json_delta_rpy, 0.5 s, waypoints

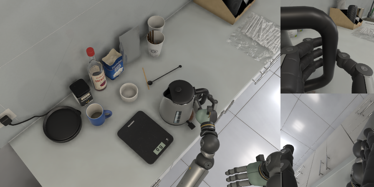R 482 -57 189, 0 0 -100, 0 100 0, 126, tips 0 -75 145, 23 74 147, 0 74 147, -23 74 147. L 863 53 116, 100 -2 -7, -2 -100 0, 15, tips 0 18 145, 23 -15 146, 0 -15 147, -23 -11 145. Camera 322 335 1160, 47 1 -89, 1 -100 0

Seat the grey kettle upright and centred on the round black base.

{"right": {"position": {"x": 0.1, "y": 0.5, "z": 0.1}, "rotation": {"roll": -0.1, "pitch": 0.1, "yaw": 0.0}}, "left": {"position": {"x": -3.2, "y": 7.6, "z": -0.9}, "rotation": {"roll": 0.0, "pitch": -0.5, "yaw": -0.3}, "grip": 0.11, "thumb": {"thumb_x": 0.0, "thumb_y": -0.9, "thumb_z": -0.9}, "index": {"index_x": 0.0, "index_y": -0.6, "index_z": 0.4}, "middle": {"middle_x": 0.0, "middle_y": 0.2, "middle_z": -0.3}, "ring": {"ring_x": 0.0, "ring_y": -9.6, "ring_z": 2.1}}}
